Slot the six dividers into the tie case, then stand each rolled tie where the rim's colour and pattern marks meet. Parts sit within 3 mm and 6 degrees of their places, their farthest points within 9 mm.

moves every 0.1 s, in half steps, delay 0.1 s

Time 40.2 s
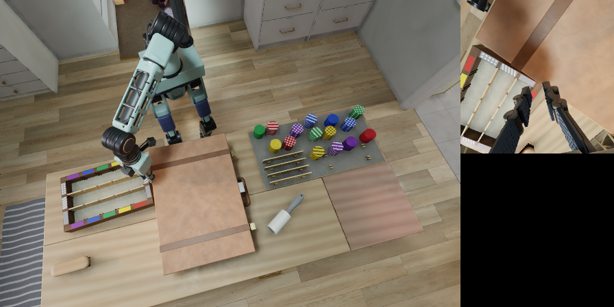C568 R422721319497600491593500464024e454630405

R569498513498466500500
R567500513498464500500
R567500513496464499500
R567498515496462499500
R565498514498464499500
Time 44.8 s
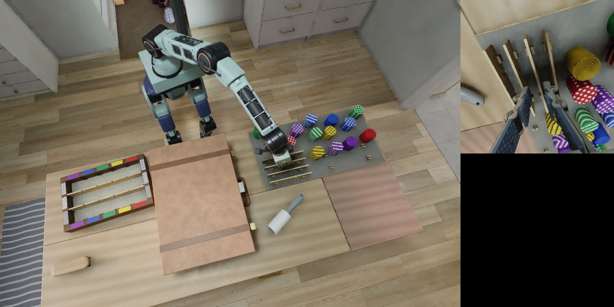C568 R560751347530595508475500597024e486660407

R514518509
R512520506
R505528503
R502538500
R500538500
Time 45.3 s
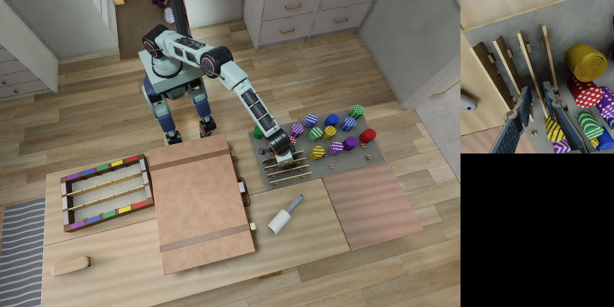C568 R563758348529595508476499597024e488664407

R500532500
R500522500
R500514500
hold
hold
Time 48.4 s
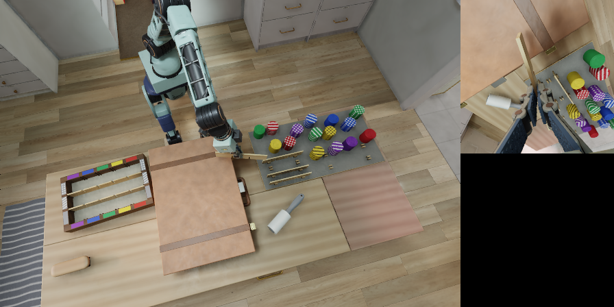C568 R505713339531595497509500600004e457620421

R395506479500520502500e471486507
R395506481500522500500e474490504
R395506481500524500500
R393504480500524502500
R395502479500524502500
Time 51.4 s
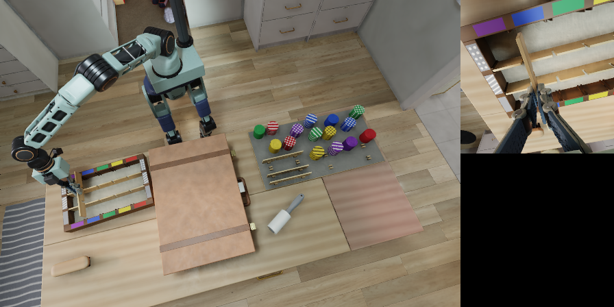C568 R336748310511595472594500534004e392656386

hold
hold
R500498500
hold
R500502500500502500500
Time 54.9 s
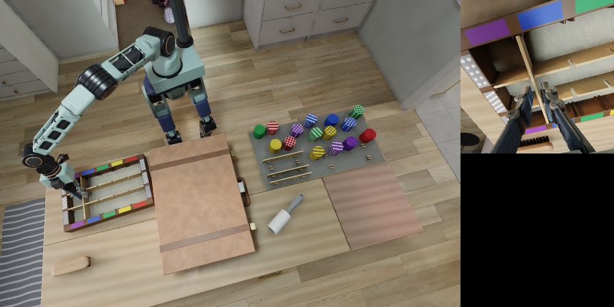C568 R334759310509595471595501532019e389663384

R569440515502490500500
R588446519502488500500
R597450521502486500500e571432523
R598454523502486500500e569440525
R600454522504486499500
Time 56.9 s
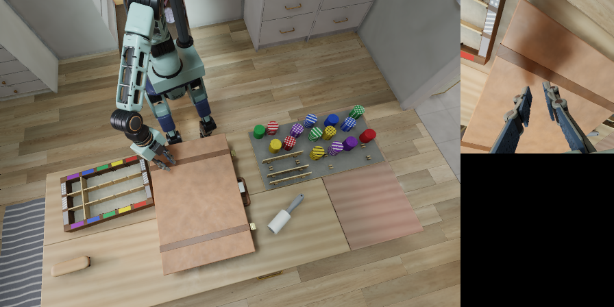C568 R442720332521597488550500587024e440616419

R610500524500472502500
R606500525502474501500
R606498525502474501500
R606498523500474500500
R608498524500476500500
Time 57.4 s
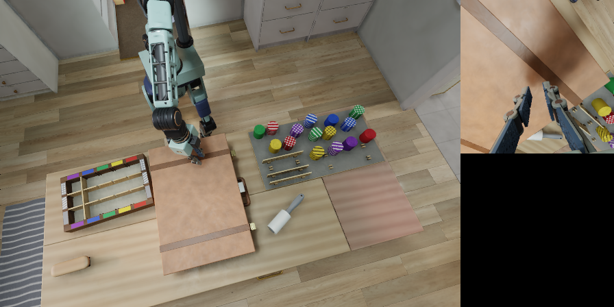C568 R472720339520598494525500597024e448616423

R606498523500476502500
R606504523500478502500e543518500
R606514525500478500500e547522497
R608522524500480500500
R602526522500482500500
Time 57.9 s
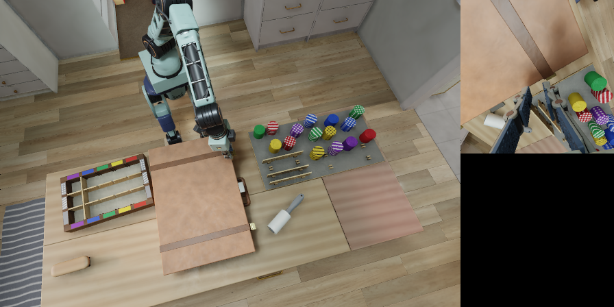C568 R502722345519598499504500600024e459621423

R602532522500482500500
R604536523500482500500
R602538522500484500500
R602540522498486500500
R597544521498486500500e556554495
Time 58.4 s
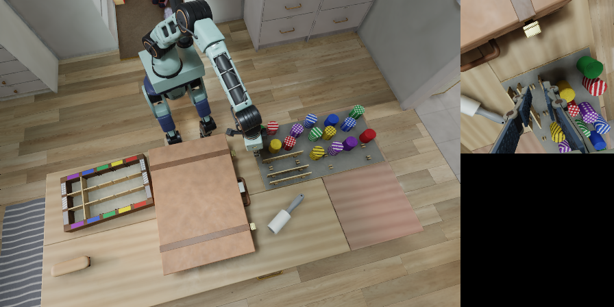C568 R530731351518598503487499599024e472631419

R598546523500486500500
R593548520500488500500
R582548516498490499500
R558546513498492499500
R533536509
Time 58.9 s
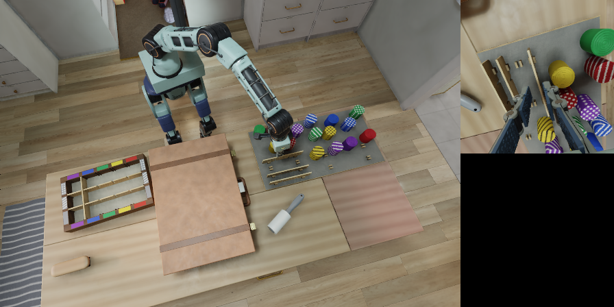C568 R555744356516599504476500597024e487649416

R511518502500498498500
hold
R500500498
hold
R504504499500500500492
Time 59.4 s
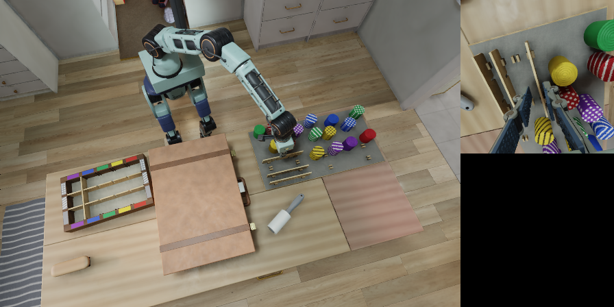C568 R557748356517599504474500597024e489653415

R515512505
R528520508500502500500
R533524509
R528524508
R522522505
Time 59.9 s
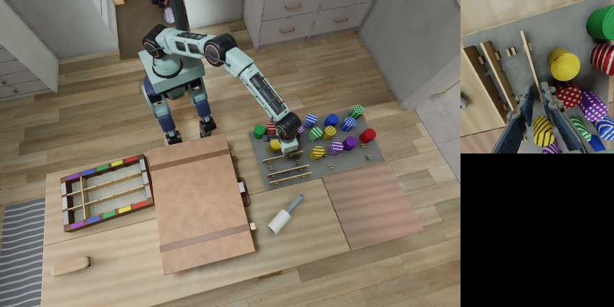C568 R563752358516599504475500597016e492659415

R515524505
R509534502500502500500
R504538499
R500538500
R498530500
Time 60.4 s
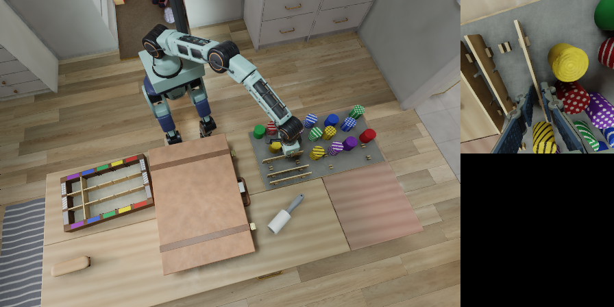C568 R566761358516599504476500597016e494666414

R498522500
R500514498
hold
hold
R500498500500500500484
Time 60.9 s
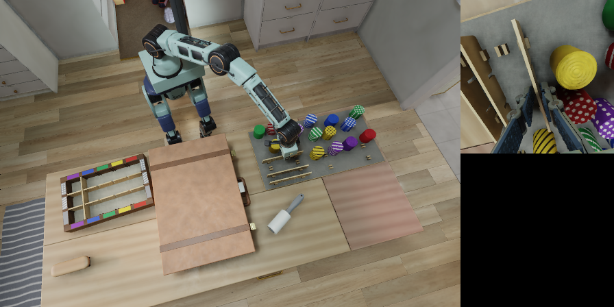C568 R566765358516599504476500597016e495668413

hold
hold
hold
hold
hold
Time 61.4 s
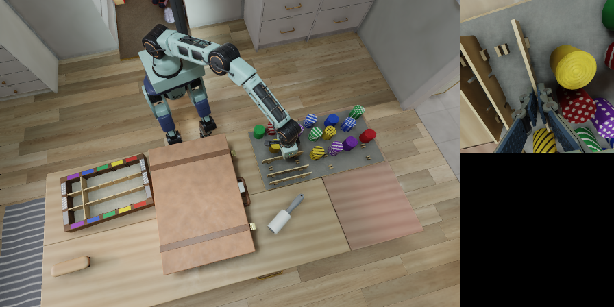C568 R566765358516599504476500597004e495668413

hold
R500486500
R500466500
R500440500
R500420500e493466512
R487410497500502500500e487452513
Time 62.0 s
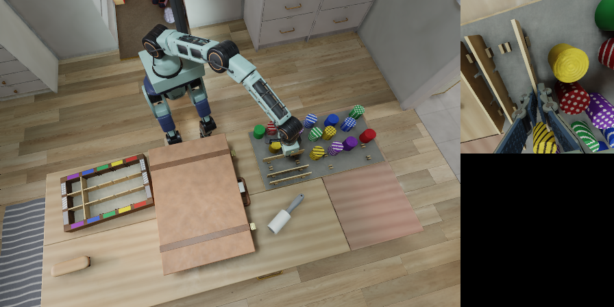C568 R566758358517599504476500597004e494664414

R464412494502506500500e475434514
R442418487502510500500
R428420484500512500500
R422428483500512502500
R418432482500514502500
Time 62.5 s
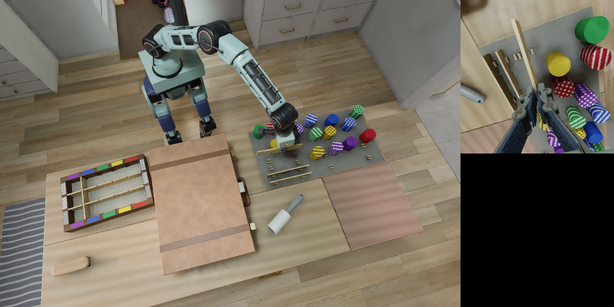C568 R555734356518598502483501599004e486645418

R413438479500514502500
R409442480502514501500
R407452478502516501500
R404460475500518502500e458460514
R400468476500518502500e460464515
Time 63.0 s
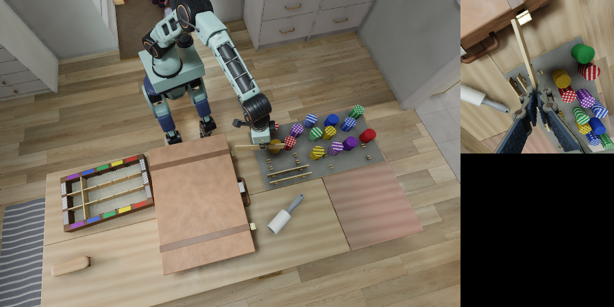C568 R530718350518598500497500600004e472629422

R398476476500518502500
R398486476500520502500
R396492475500522502500
R393496473500522500500
R394500475500522500500
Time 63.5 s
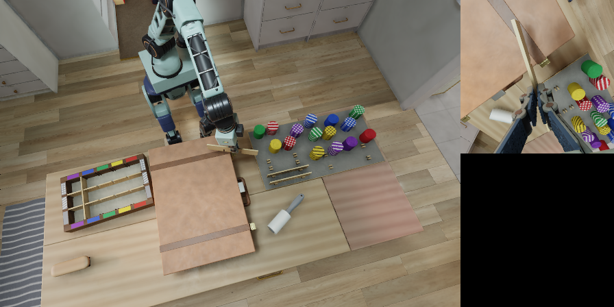C568 R502712344517598497516500599004e460619425

R396502475500524502500
R398502474500526502500e477492497
R396504475500526502500e479494497
R396504475500526500500e476496493
R394504475500526500500e475498489
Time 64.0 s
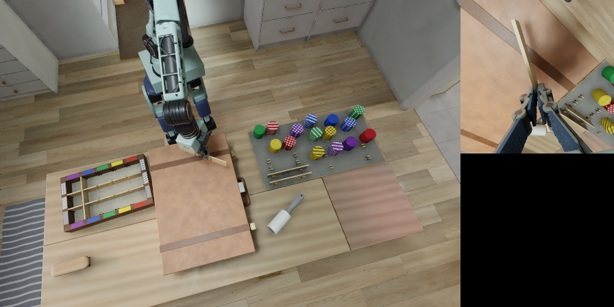C568 R472713338516598494538500592004e451616425

R393502473500526502500e478500487
R393504473500526502500e479502482
R394506475500526502500e479504478
R394506475500526502500e480506476
R396506475498526500500e480510474
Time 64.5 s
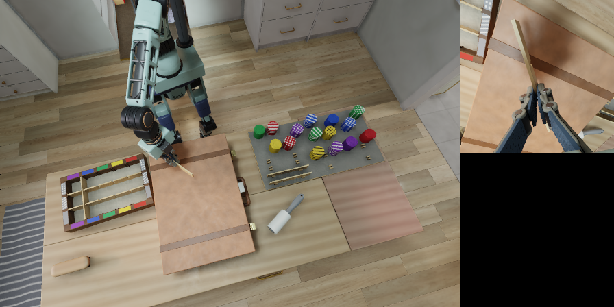C568 R443714331514599490560499580004e444616420

R398510474498524500500
R396514475500522500500
R393516473500522502500
R398520476499522502500
R400524476498522500500
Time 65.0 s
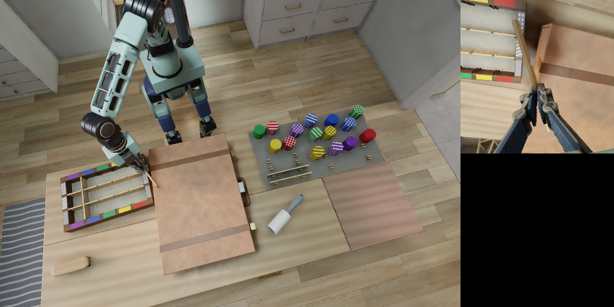C568 R413717325512599488577499564004e437621411

R398530476498520500500e468532452
R400536476500518500500e466538450
R402540477499516502500e460540452
R405544479499516502500e457542455
R405550479498516500500e450548454
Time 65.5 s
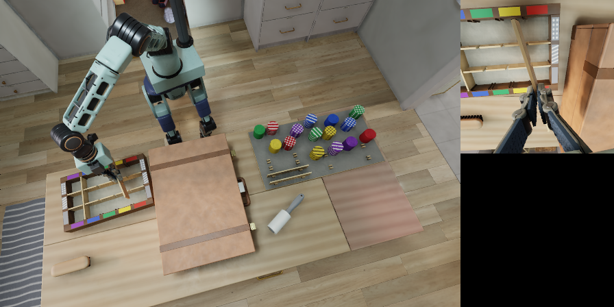C568 R386726319509599486587499550004e427630398

R406554477498514500500
R411556478499512502500
R417560480499512502500
R422564481498512500500
R439556485498510500500
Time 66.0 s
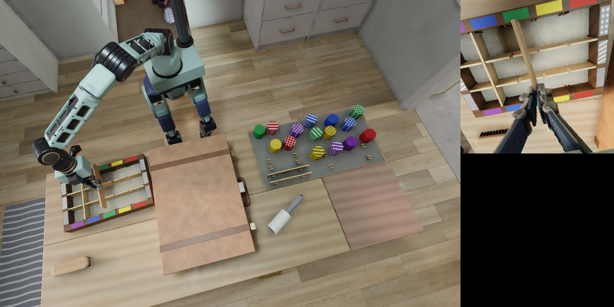C568 R360741313506599485593500538004e411645386

R463548492498506500500
R487530497
R496512499500502502500
hold
R502500500500500500500
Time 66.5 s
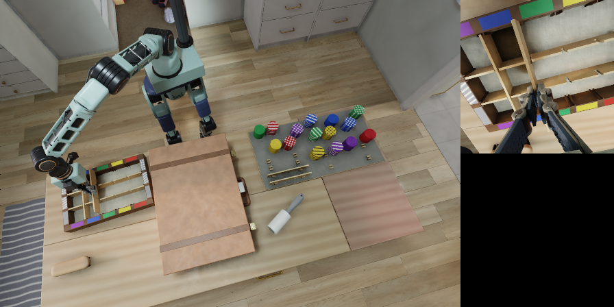C568 R351752311506598484595500533004e404654383

hold
R500502500
R500508498
R500514498
R500516498
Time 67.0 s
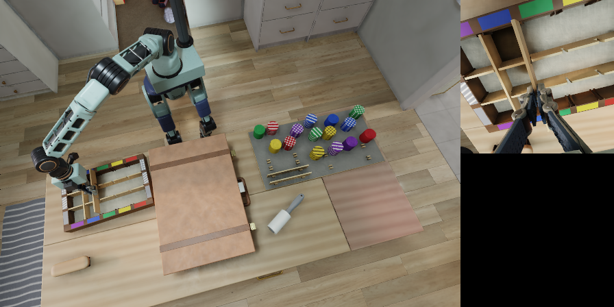C568 R351753311506598484595500533004e404655383

R500520500
R500528500
R500534500e502520491
R502540500
R502546500
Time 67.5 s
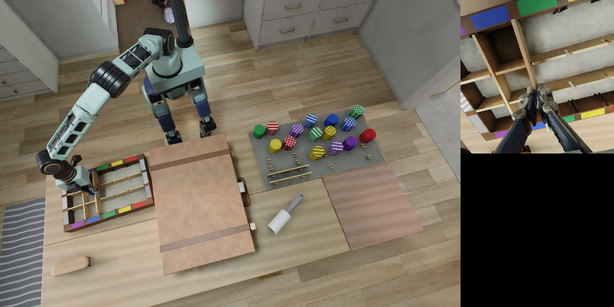C568 R351759311505598483595500532004e403658381

R500540500
R500528500
hold
hold
R500502498
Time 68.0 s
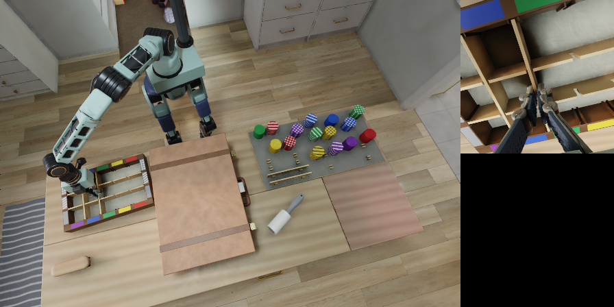C568 R351765311505598483595500533004e403661380

hold
hold
hold
R500500500
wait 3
R500500500500500500513
hold
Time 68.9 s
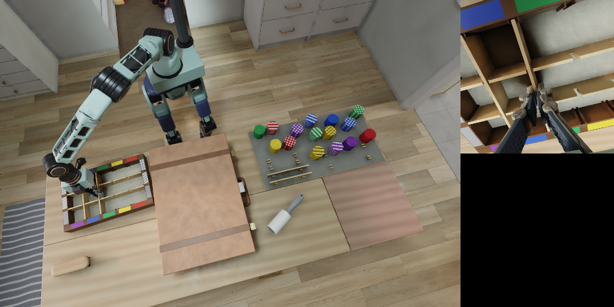C568 R351765311506598484595500532004e403661380

hold
hold
hold
R500490500
R502474500
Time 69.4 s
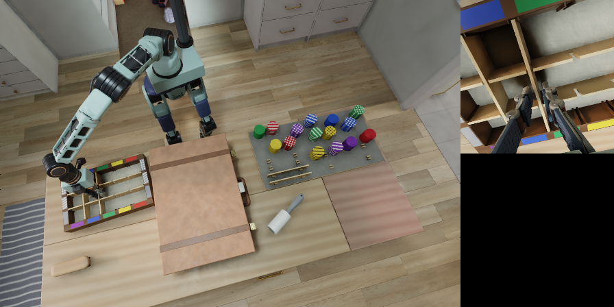C568 R351765311506598484595500532019e403661380

R513454503500496500500
R530442505500494500505
R553436506500490500500
R576438509502484500500
R589442510502480500500
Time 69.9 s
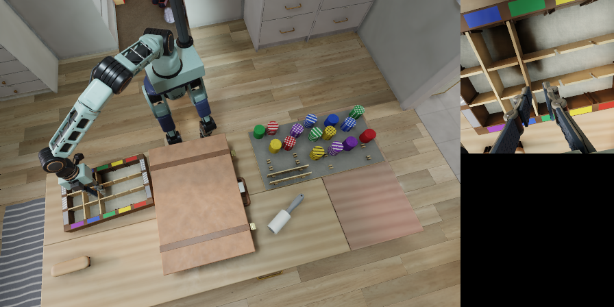C568 R358753311506598483593500537024e408652384

R591446510502478500500e555452526
R593448509500476500500e554454529
R595448511500474500500e546456532
R593448513501470498500e541460534
R595448511501466498500
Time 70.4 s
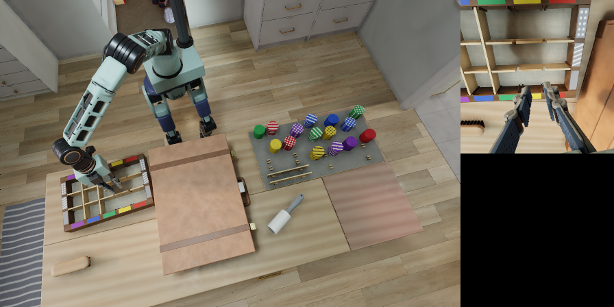C568 R383738314509598485583501556024e423637392

R593452509502466500500
R595454511502466500500
R599458512502466500500
R602464513500466500500
R604474513500468498500
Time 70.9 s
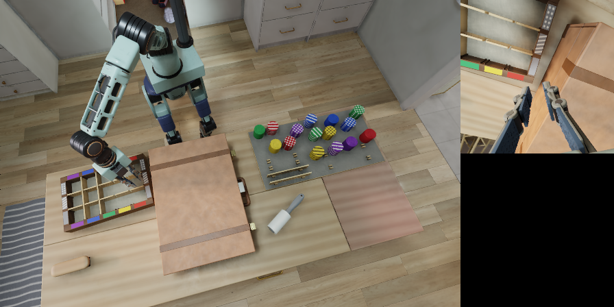C568 R409724317513599489561500579024e432628401

R601482511501472498500e533490519
R606490513502474500500e537496516
R607496512500476500500e535496517
R602498513500480498500e532498515
R599498512501484498500
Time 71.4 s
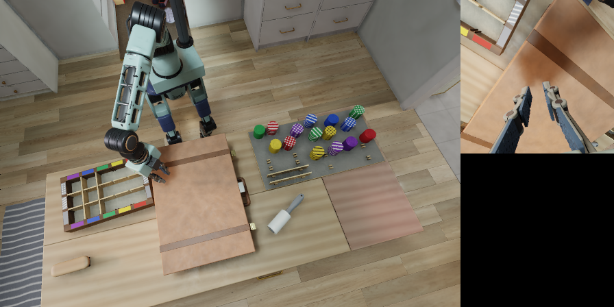C568 R438720320516599493537500593024e442625407

R582500510502488500500
R559502507500492500500
R534500504500494498500
hold
R500500500500500500500
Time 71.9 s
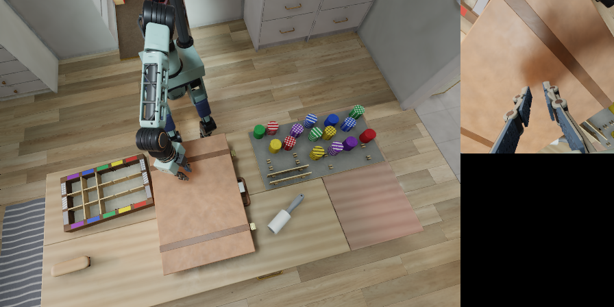C568 R458720322517598495527500596024e448625409

hold
R500500500
B500502500
B502506500
B503512500
